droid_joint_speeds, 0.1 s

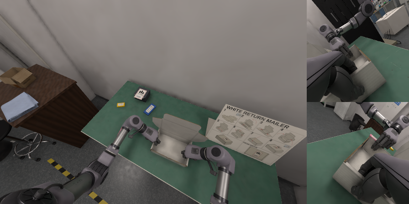R joints 11 8 86 -135 102 87, 411 -126 893, 0 0 -100, -16 99 0, 4, tips 16 37 123, 21 57 124, 5 55 123, -12 43 55, -28 40 51. L joints 7 11 83 -116 93 87, 396 107 899, -1 -28 -96, 5 96 -28, 10, tips 14 -34 123, 22 -59 124, 5 -59 123, -12 -43 55, -28 -41 50. Torso joints 546. Base. Camera 226 32 1649, 52 25 -81, 44 -90 0

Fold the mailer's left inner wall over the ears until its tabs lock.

[0.00, 0.00, 0.00, 0.00, 0.00, 0.00, 1.00, 0.000, 0.000, 0.000, 0.000, 0.000, 0.000, 0.000, 0.000, 0.000, 0.000, 0.000, 0.000, 0.000, 0.000, 0.000, -0.01, -0.15, 0.35, -0.73, 0.19, 0.23, 1.00, 0.000, 0.000, 0.000, 0.000, 0.000, 0.000, 0.000, 0.000, 0.000, 0.000, 0.000, 0.000, 0.000, 0.000, 0.000, -0.001, 0.000, 0.000, 0.00]
